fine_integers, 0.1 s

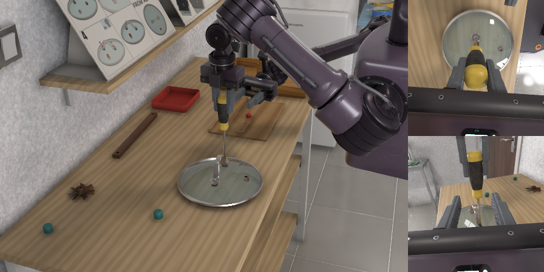R 483 -101 193, 8 99 -6, 100 -9 0, 46. L 492 -6 216, 0 0 -100, -100 2 0, 28. Base. Camera -89 1085 830, 44 -75 -49, -87 -49 -4
48254,-10111,19335,-13135,-12076,-12443,4633,49182,-617,21621,22017,-22363,-58,2842,0,0,0

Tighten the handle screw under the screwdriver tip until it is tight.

48269,-10106,19339,-13137,-12073,-12441,4633,49143,-535,21459,16019,-26993,-86,0,9,-3,-1
